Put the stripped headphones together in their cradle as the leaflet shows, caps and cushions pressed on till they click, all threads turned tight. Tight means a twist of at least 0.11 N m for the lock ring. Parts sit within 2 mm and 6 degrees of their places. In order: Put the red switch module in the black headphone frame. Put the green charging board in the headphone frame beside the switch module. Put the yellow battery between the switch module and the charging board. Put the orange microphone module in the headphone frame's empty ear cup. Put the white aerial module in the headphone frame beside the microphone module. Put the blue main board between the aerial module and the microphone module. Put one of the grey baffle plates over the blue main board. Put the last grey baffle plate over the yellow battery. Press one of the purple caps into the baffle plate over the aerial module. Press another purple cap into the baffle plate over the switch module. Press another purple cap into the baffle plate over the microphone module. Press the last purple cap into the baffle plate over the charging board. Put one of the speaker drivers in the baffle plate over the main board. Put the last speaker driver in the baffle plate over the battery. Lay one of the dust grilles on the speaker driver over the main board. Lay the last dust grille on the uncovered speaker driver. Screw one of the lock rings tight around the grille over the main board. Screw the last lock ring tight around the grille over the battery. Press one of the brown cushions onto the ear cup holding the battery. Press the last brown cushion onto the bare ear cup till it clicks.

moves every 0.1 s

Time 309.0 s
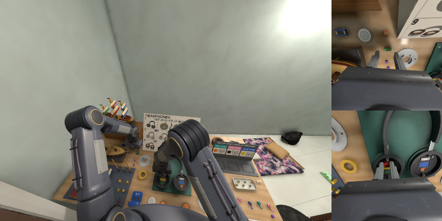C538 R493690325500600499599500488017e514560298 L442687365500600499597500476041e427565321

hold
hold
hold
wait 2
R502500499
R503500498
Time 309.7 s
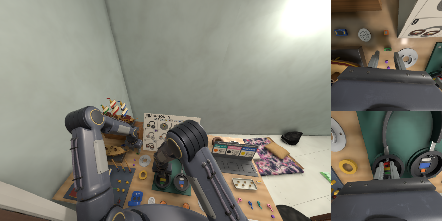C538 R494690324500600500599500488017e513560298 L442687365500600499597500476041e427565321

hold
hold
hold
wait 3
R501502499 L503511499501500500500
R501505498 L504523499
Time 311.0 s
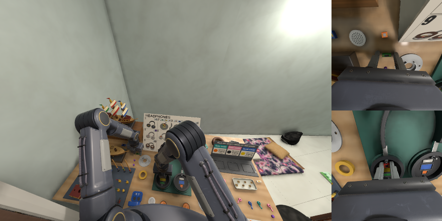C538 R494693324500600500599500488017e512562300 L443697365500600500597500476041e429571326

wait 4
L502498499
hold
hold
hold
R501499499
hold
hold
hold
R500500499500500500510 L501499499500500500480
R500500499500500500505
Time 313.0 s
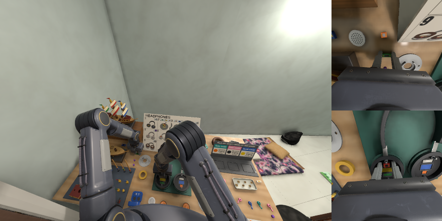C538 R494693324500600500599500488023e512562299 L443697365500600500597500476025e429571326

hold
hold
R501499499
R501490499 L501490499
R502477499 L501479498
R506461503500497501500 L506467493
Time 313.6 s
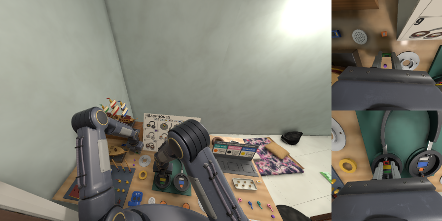C538 R494687324500600500599500489022e514559297 L443692364500600500597500476025e429568324

R513450509501495501500 L513463487
R525450519501493500500 L524467476
R535457526502492499528 L533478466
R543465534502491500500 L540488459
R547472536502491500500 L543495456500499500500
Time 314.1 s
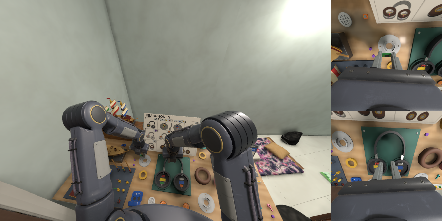C538 R510665337499600503600501502022e533546293 L458680350500600500597500476025e435555315

R548476537502490500500 L543499455
R548476538502489500500 L543500454
R547476537502489500500 L543500455
R547476538503488500500 L544500454
R546476537503488500500 L541502456
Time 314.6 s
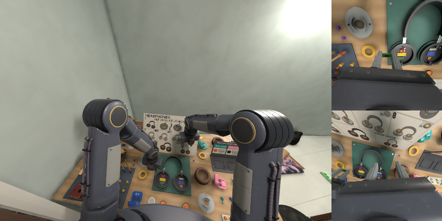C538 R534653357498600506597501523050e553545295 L481680327500600501597500477025e456548310

R547476537503488500500 L539506458
R546476536502489500500 L531513468
R546475537502489500500 L522519477
R546475538502489501500 L511520488
R546476537503489501500 L504516495
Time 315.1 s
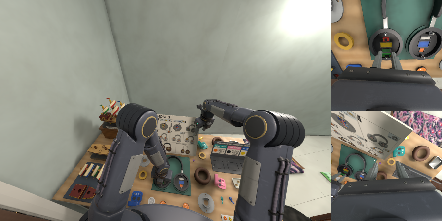C538 R555641375496600508592501540050e566550299 L493687315500600500597500477025e478551307

R546478537503490501500 L500510499
R545481536502491500500 L499505499
R538495531502492500500
R530511525502494500500
R520532517501495500500
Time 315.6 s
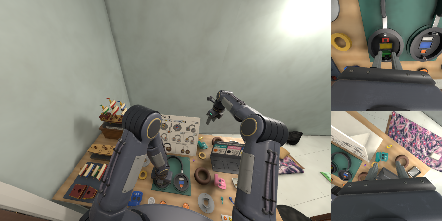C538 R576637393493599511584500554050e574563309 L493690314500600500597500477025e481554308

R511548509501496500500
R503558503
R500561500
R499557499
R499551499
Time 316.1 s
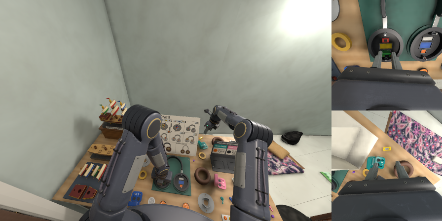C538 R579668395492599511582500557050e577576317 L493690314500600500597500477025e481554308

R499542503
R498535508
R495530512
R493523513
R493516511
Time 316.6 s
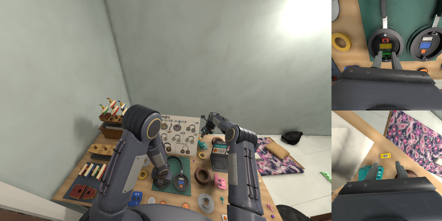C538 R577685401492599511582500557050e576591323 L493690314500600500597500477025e481554308

R494510508
R496505504
R497502502
hold
hold
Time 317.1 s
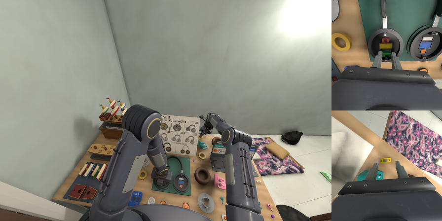C538 R576687403492599511583500556050e574596325 L493690314500600500597500477025e481554308

hold
hold
hold
R498499499 L498500500
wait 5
R499498499
hold
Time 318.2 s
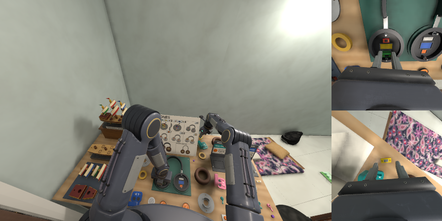C538 R576687403492599511583500556050e574596325 L492690315500600500597500477025e481554308

hold
hold
R498506500 L499503499500499500500
R496513500 L499506500
R496518500 L499507500
R498517500 L499506500
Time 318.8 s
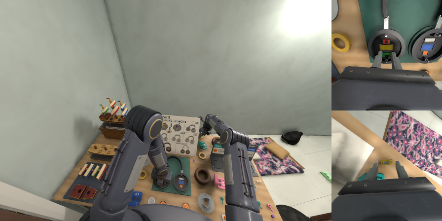C538 R575691403492599511583500557050e573599326 L492692315500600500598500478025e482556309

R499513500 L499505499
R499509499 L500504499
R499504499
R499502499
hold
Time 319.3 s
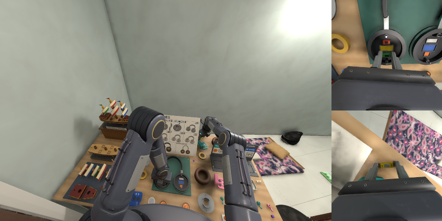C538 R574697403492599511583500556050e573603327 L492693315500600500598500478025e484557310

hold
hold
L500500499
hold
hold
L499500499
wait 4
R500499499500500500481 L500500499500500500510
L500500499500500500506
hold
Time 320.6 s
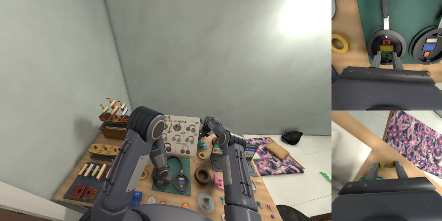C538 R575697403492599511583500556040e573603327 L492693315500600500598500478035e484557310

hold
hold
hold
R499496498 L499497499
R500487498 L499487500
R501476498 L496476502
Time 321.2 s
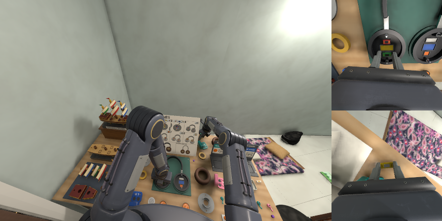C538 R574695403492599511583500556035e573601326 L492691315500600500598500478031e482555309

R504470495 L489470511500499499500
R506470491 L479472523501499499500
R508472486 L468480537502498500500
R508471482 L461488546502498500493
R506464483 L458493550502497500500
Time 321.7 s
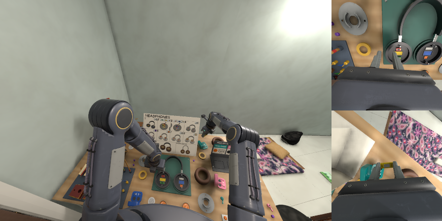C538 R578682399492599511583500556035e576586321 L482680326501600502598500480031e457548309

R503455487 L457495550503497500500
R501443493 L457495550503497500500
R500437496 L457495550503497499500
R500432499 L458495550503498499500
R498434498 L460496547503498500500
